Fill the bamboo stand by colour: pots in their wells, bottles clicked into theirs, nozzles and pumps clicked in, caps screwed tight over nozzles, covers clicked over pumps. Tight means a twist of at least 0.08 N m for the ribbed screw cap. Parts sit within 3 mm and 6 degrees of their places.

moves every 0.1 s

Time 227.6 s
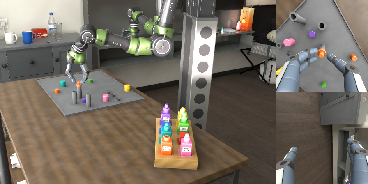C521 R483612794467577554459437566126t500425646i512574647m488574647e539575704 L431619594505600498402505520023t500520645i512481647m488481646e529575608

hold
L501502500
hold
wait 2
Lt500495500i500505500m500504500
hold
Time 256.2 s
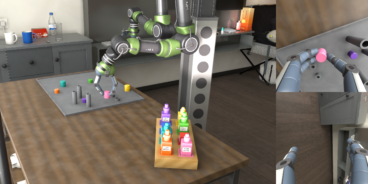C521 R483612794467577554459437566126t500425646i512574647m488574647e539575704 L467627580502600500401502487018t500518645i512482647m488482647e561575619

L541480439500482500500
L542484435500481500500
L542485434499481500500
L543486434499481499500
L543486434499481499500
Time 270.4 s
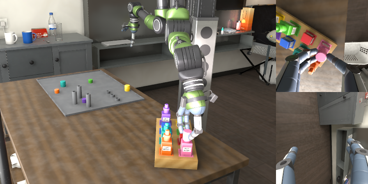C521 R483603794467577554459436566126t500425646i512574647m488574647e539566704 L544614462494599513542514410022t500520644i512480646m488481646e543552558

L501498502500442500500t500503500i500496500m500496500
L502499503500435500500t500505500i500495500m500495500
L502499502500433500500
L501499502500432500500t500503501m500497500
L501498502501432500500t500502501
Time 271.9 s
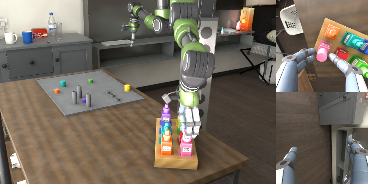C521 R483603794467577554459436566126t500425646i512574647m488574647e539566705 L543613463505599486468515594034t500527645i512475646m488475646e544533537

L500499501500432501500
L499499500500433501500
L500499500500433501500
L500499500500433501500
L500498500500433501500
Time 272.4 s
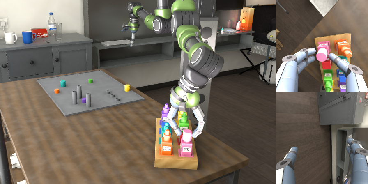C521 R483603794467577554459436566126t500425646i512574647m488574647e539566705 L543613463514599497403514521034t500527645i512475646m488475646e547541545

L500498500500433501500
L501499500500433501500
L501499500500433500500
L501499500500433500500
L501499500500434500500
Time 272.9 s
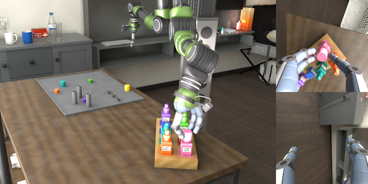C521 R483603794467577554459436566126t500425646i512574647m488574647e539566705 L543613462510599511432514428034t500527645i512475646m488475646e547549555

L501499500499440500500
L501498500499451500500
L500499501499469500500
L500499501
hold
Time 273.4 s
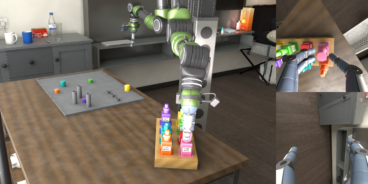C521 R483603794467577554459436566126t500425646i512574647m488574647e539566704 L543613462503599513480514403034t500527645i512475646m488475646e544552558

L500499501500499500500
hold
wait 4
L501500501t500495500i500504500m500505500
L501501500500503500500
L500500501500515500500t500495500i500504500
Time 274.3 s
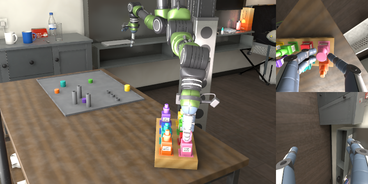C521 R483603794467577554459436566126t500425646i512574647m488574647e539566704 L543614462503599513478514403027t500522645i512478646m488479646e544552558

L499500501500530500500t500496500i500504500m500504500
L499499502500547500500t500496499i500502500
L499500502500558500500t500483493i500512496m500512496
L499501503500565501500t500473487i500520492m500520492
L500501503500567501500t500474487i500520492m500520492
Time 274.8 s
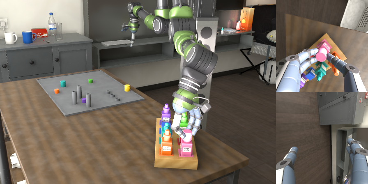C521 R483603794467577554459436566126t500425646i512574647m488574647e539566704 L543614463512599508417514446017t500517644i512482645m488483646e546549555

L500500503500568501500
L501499503500568500500t500477489
L501499503500567500500m500518493
L502499503500567500500t500478490
L502499503500567500500
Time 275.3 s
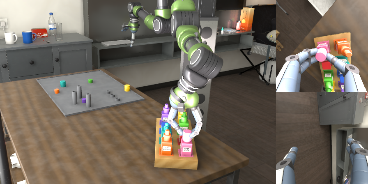C521 R483603794467577554459436566126t500425646i512574647m488574647e539566704 L543614463513599493411515542017t500517644i512482645m488483646e547542545

L502499503500568500500
L502499503501568500500
L502499503501568500500
L503500502501567499500
L503500502500567499500
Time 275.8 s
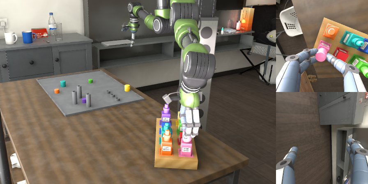C521 R483603794466577554459436566126t500425646i512574647m488574647e539566705 L543614463500599485490514598017t500517644i512482646m488483646e545533538

L503500501500568499500
L503500501500568499500
L503500500499568499500
L502500500499568499500t500479491i500519493
L502500500499568499500
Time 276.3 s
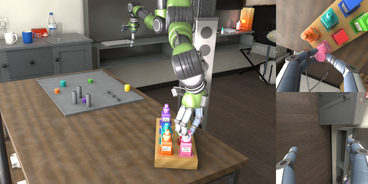C521 R483603794467577554459436566126t500425646i512574647m488574647e539566705 L544614463487599492579516560017t500517644i512482646m488483646e541537541

L502500499499568498500
L502500499499568498500
L501501498498568499500
L501501499499568499500
L500501499498568500500t500480491m500517493
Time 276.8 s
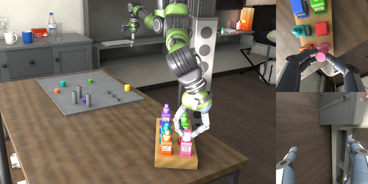C521 R483603794467577554459436566126t500425646i512574647m488574647e539566704 L544614463486599506592515463017t500517644i512482646m488483646e540546551

L500501499498567500500
L500501499498566500500t500480492
L500500499498559499500
L500500500498550500500t500481492
L500500500498532500500
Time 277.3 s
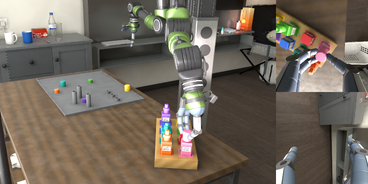C521 R483603794467577554459436566126t500425646i512574647m488574647e539566704 L544614462496599514529514405017t500517644i512482646m488483645e542551557

hold
hold
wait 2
L501499501t500490497i500509497m500508497
L501498501500497500500t500501500i500501500m500501500
L501497502500485500500t500501500i500499500m500499500
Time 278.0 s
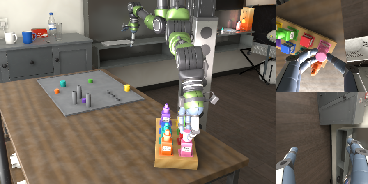C521 R483603794467577554459436566126t500425646i512574647m488574647e539566704 L544614462497599513522514403019t500518644i512482646m488483646e543552558

L501498502500470500500t500502500i500497500m500498500
L501498502500453500500t500502500i500496500m500496500
L501498502500441500500t500504500i500495500m500494500
L502498502500435500500t500506500i500496500
L502499502500433500500t500504501
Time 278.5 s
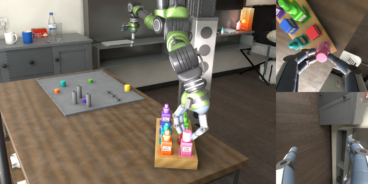C521 R483603794467577554459436566126t500425646i512574647m488574647e539566704 L544614463488599509578515439030t500524645i512476646m488477646e541550555

L501499502500433500500m500498501
L501499502501433500500t500501501
L501498502501433500500
L501498502501432500500
L500498503500432500500
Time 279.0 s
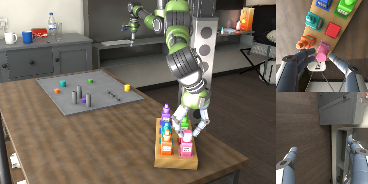C521 R483603794467577554459436566126t500425646i512574647m488574647e539566705 L544614463486599495592515535034t500526646i512475646m488475647e540541545

L500498503501433500500
L500498502501433500500
L500498501501433500500
L500499502501433500500
L499499502501433500500
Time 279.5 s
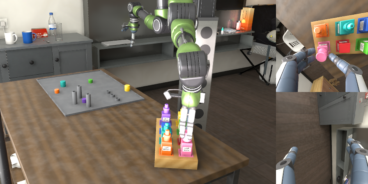C521 R483603794467577554459436566126t500425646i512574647m488574647e539566705 L543614463497599486518515597034t500527646i512475646m488475647e543533537

L499498501500433500500
L499498501500432500500
L500499501500432501500
L499499501500433501500
L500499500500433501500
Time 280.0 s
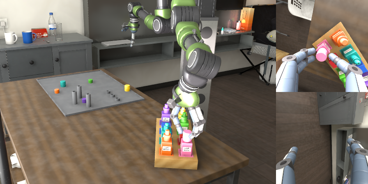C521 R483603794467577554459436566126t500425646i512574647m488574647e539566705 L543614463511599490426514566034t500527646i512475646m488475647e547538541

L500498500500433501500
L500499500500433501500
L500499500500433501500
L501499500500433501500
L501499500500432500500
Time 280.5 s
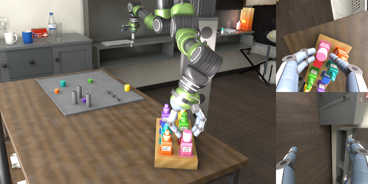C521 R483603794467577554459436566126t500425646i512574647m488574647e539566705 L543613463513599504405514471034t500527646i512475646m488475647e547547551

L501499500500432500500
L501499500500434500500
L501499500499441500500
L501499500499451500500
L500499500499469500500
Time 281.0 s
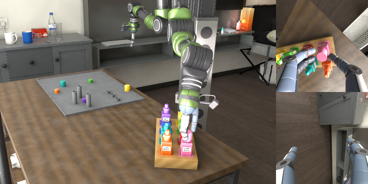C521 R483603794467577554459436566126t500425646i512574647m488574647e539566704 L543613462504599513468514406034t500527646i512475646m488475647e545552558

hold
hold
L500499501500499500500
hold
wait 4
L501500502t500494500i500504501m500506500
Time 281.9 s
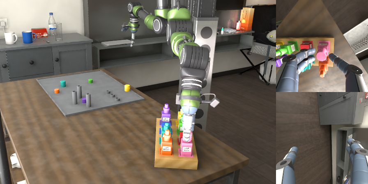C521 R483603794467577554459436566126t500425646i512574647m488574647e539566704 L543613462502599513481514403034t500527646i512475646m488475647e544552558

L501502502500503500500
L500502502500515500500t500494500i500505500m500506500
L500501501500530500500t500498499i500502499m500502499
L499500501500546500500t500490497i500508498m500507498
L499500502500557500500t500483494i500513496m500513496
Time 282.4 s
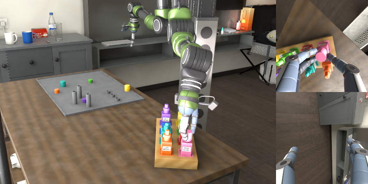C521 R483603794467577554459436566126t500425646i512574647m488574647e539566704 L543614462507599513453514413021t500519645i512480646m488482646e545551557

L499500503499564500500t500477489i500519493m500518493
L500500503499566501500t500479490
L500500503499567501500t500483493i500515495m500515495
L500500502500566501500t500486494i500514495m500514495
L500500503500566500500m500513495
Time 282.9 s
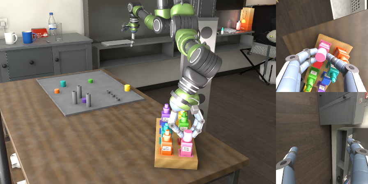C521 R483603794467577554459436566126t500425646i512574647m488574647e539566704 L543615463514599501401514492018t500517644i512481646m488483646e547546550

L501500503500566500500t500487495i500513496
L501500503500567500500m500512496
L501499502500566500500t500485494i500514495m500513495
L501499502500566500500
L502499502500566500500
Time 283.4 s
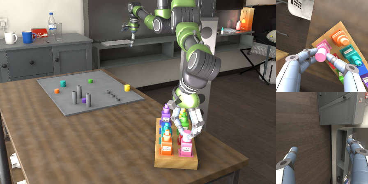C521 R483603794467577554459436566126t500425646i512574647m488574647e539566704 L543615464508599488440515579018t500517644i512481646m488483646e546536540

L502499502501566500500
L502499502500566500500
L502499501500567500500
L502500501500567499500
L502500500500567499500
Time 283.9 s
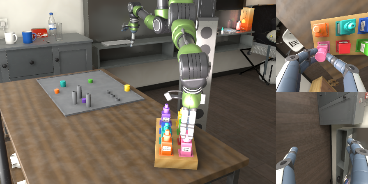C521 R483603794467577554459436566126t500425646i512574647m488574647e539566705 L544615464494599486535515592018t500517644i512481646m488483646e543534538

L501499500500566499500
L502499500500566500500
L501500500500566499500
L501500500499566499500
L500500500499567499500
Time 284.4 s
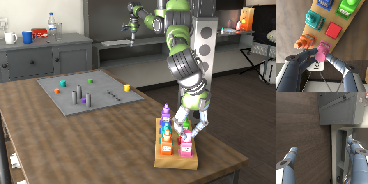C521 R483603794467577554459436566126t500425646i512574647m488574647e539566705 L544615463486599497597515520018t500517644i512481646m488483646e540542546

L500500499499567500500
L500500499500566500500
L500500499499566500500
L500500500499565500500
L500499500499558500500
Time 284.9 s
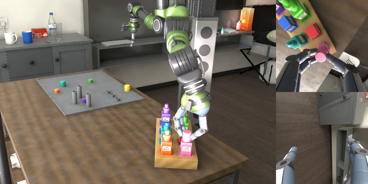C521 R483603794467577554459436566126t500425646i512574647m488574647e539566704 L544615462490599510568514428018t500517644i512481646m488483646e541550555

L499499500499548500500
L500499500499531500500
hold
hold
hold
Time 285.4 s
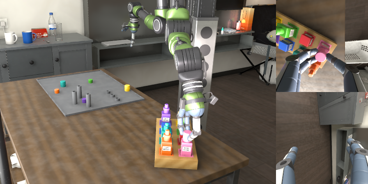C521 R483603794467577554459436566126t500425646i512574647m488574647e539566704 L544615462496599513530513406018t500517644i512481646m488483646e543552558

hold
Lt500492498i500507498m500507498
L500498501500498500500t500500501i500501500m500501500
L500497502500488500500t500501500i500498500m500498500
L500498503499475500500t500502499i500497500m500497500
L501498503498461499500t500503499i500496500m500496500
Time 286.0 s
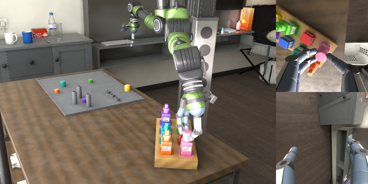C521 R483603794467577554459436566126t500425646i512574647m488574647e539566704 L544615462494599512542513410023t500520645i512479646m488481646e542552558

L501498503497452498500t500505500i500495500m500495500
L501497502497447497500t500505500i500497500m500495500
L501498501498445497500t500504501i500498500
L501498501499444497500
L501497501499444496500
